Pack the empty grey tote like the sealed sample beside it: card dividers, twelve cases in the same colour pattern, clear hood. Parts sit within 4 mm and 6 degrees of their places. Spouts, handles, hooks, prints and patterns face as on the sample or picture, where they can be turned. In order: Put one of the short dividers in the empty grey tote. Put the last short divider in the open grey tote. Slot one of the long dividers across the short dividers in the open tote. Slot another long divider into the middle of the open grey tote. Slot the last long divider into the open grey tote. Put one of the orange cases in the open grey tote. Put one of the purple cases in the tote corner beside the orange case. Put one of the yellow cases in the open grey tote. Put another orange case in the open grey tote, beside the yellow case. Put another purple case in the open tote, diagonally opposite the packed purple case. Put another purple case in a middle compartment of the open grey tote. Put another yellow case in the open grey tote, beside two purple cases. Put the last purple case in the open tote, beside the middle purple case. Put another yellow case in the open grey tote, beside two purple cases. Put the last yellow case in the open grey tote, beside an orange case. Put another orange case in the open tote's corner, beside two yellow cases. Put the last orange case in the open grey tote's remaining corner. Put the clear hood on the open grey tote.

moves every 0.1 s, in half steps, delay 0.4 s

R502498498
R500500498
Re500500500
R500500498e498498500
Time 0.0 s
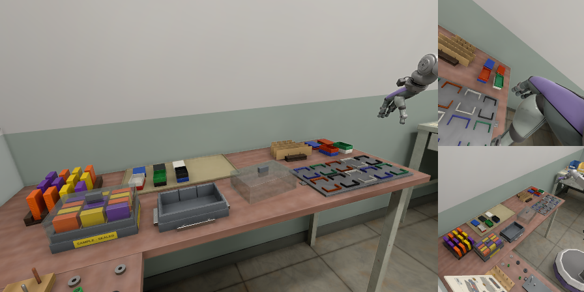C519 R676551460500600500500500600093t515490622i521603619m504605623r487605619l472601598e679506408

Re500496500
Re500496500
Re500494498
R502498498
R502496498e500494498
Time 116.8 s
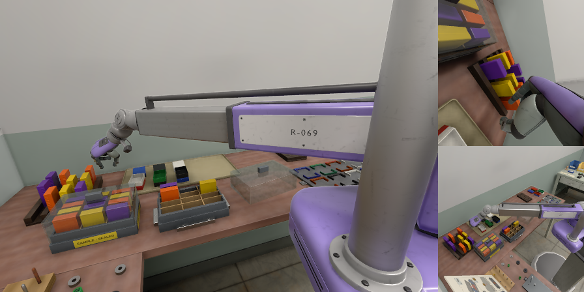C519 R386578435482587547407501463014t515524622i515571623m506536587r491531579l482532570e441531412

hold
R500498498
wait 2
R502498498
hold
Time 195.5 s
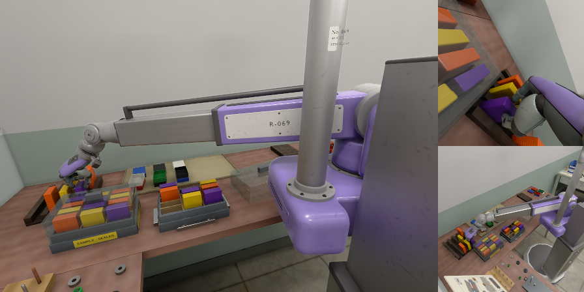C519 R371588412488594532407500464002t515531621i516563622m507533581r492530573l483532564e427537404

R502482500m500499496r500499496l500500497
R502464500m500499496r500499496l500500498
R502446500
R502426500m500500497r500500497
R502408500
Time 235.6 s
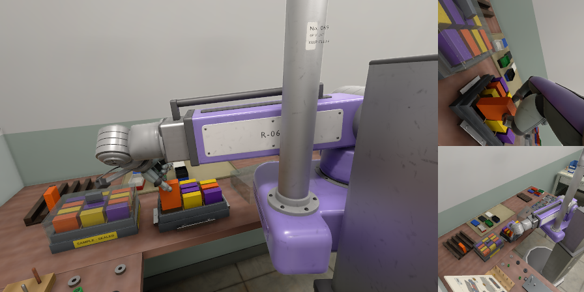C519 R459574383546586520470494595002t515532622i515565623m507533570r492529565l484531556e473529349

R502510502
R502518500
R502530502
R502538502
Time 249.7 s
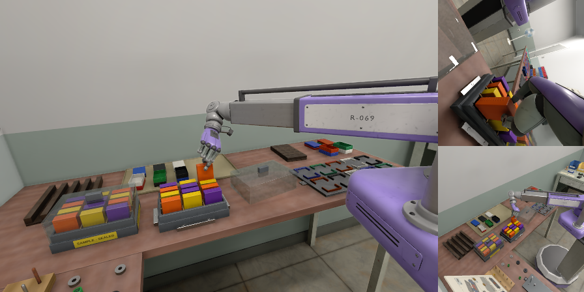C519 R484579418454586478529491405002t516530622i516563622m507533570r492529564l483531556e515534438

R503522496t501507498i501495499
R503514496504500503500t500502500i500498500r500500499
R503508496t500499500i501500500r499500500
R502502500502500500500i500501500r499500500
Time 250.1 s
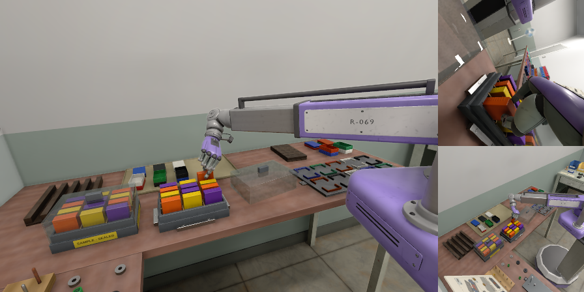C519 R484586417453586478529491405003t516530622i516563622m507533570r492529564l483531556e515540437

R501500504t500499500r500500499
R498498510r501500500
R498498510t500497500i499503500
R499498508t500495500i499507500m500500504r500500503l500499504
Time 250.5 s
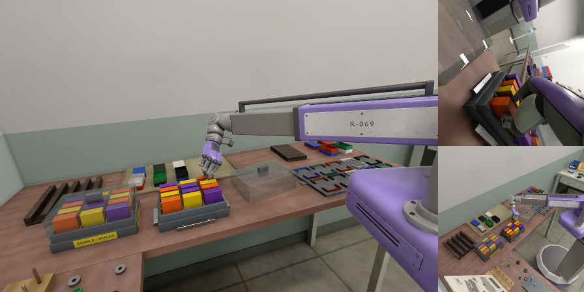C519 R484588417452585479529493405005t516529622i516564623m507533570r492529564l483531556e516542436

Rt500496500i500507500m500501506r499501507l499500505
Ri500505500m500502511r499501505l499501509
Ri500501500m500501505l500500505
Ri500499500m499500507r499501503l500501504
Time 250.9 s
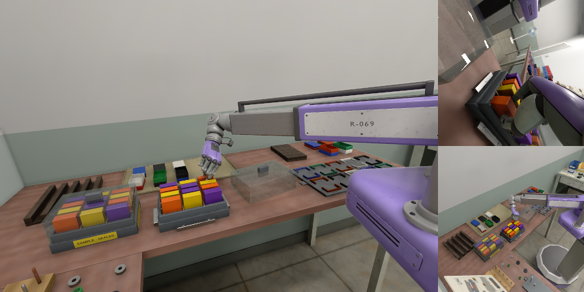C519 R484588419453586480529493404008t516527622i515567623m507533570r493529565l483531557e515542438

Ri500498500m499501506r499501503l500501503
Rr500501503
Rr500501503l500501502
R502490500m500502502r500501503l500501502
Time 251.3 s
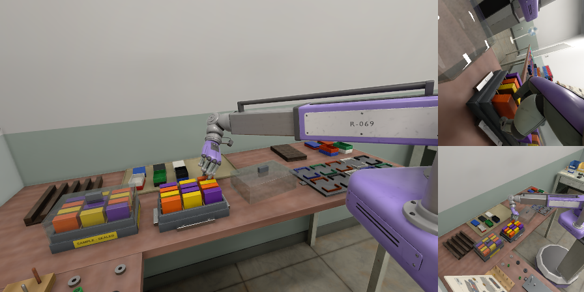C519 R484588419453586480529493404014t515524622i515573623m507534580r492530571l482531564e515542438

R502470498500502500500l500501502
R506450499500508498500t500499500i500501500m500501501r500500502l500500504
R520442500503520494500t500496500i500504500
R534448502504532489500t500492500i500508500
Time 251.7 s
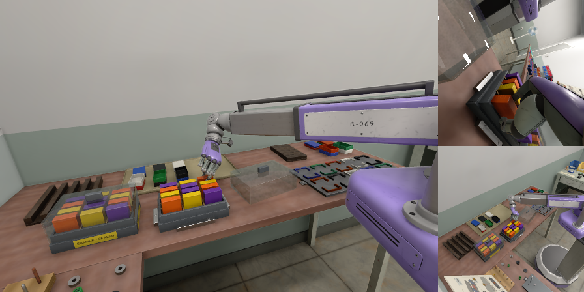C519 R484588419453586480529493404014t515524622i515571623m506535585r492531576l482532567e515541438

R548464505505538487500t500490500i500510500
R555480508503538486500
R557492509501538486500
R557494509501538486500
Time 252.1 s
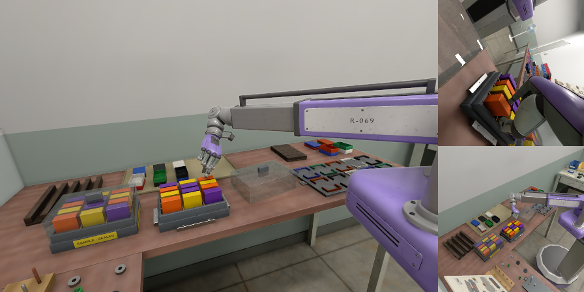C519 R486580419454587485521494402018t515522622i515573623m506537587r491531578l482532571e521533436

R555496508501538486500
R555498508501538486500
R553498508499538486500
R551498508497538485500
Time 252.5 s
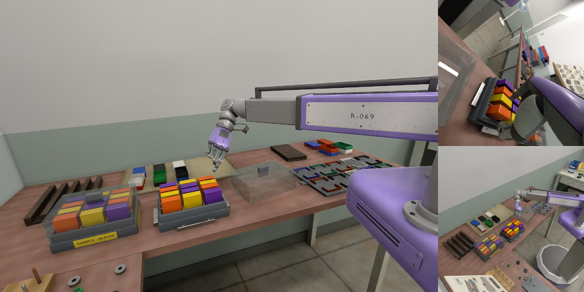C519 R496577421460592497494494400031t515513622i515582623m506537587r491531578l482532571e534529432

R551498510497538485500
R551498508495538485500
R553496508494538487500
R553498510494540487500
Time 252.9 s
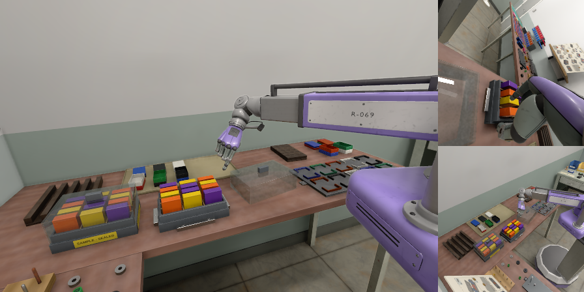C519 R506577423469595506469496405031t515513622i515582623m506537587r491531578l482532571e545527429

R553498510494538487500
R555498510492538486500
R555498510492538488500
R557498513490538488500
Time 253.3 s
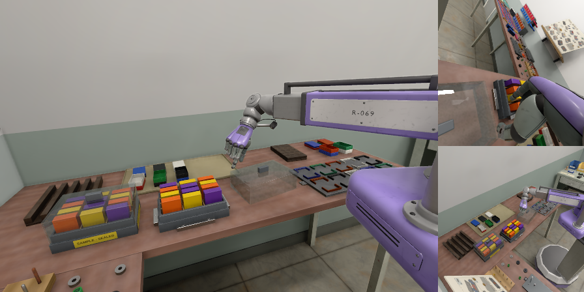C519 R518576426482598509443497418031t515513622i515582623m506537587r491531578l482532571e556526426

R559500513490538490500
R561504513490538490500
R559514511490536490500
R547520509491530492500
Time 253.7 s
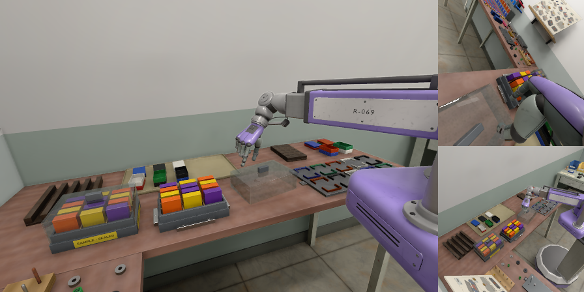C519 R527576428491599507426498433031t515513622i515582623m506537587r491531578l482532571e566526424

R529516506495518495500
hold
hold
hold
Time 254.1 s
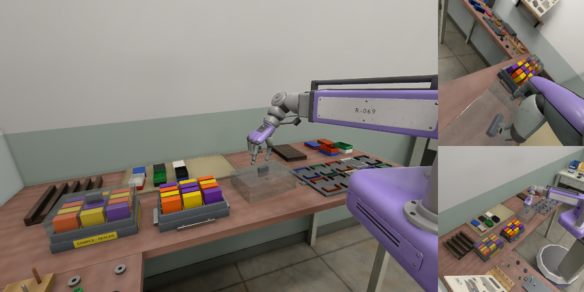C519 R538578430498600501412499453031t515513622i515582623m506537587r491531578l482532571e576528424

R496504509
R493514517
R493526517500498500500
R499534508t500502500i500502500
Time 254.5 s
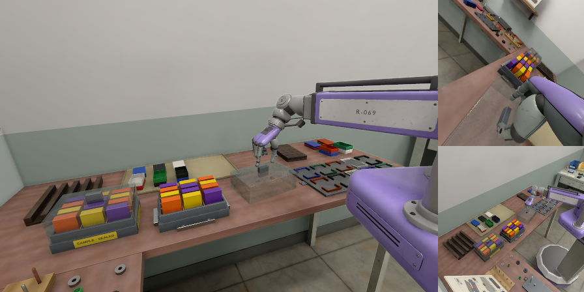C519 R540580430500600500409500458031t515513622i515582623m506537587r491531578l482532571e577528424

R502532500t500505500i500498500
R502522498
R502510498
Ri500497500
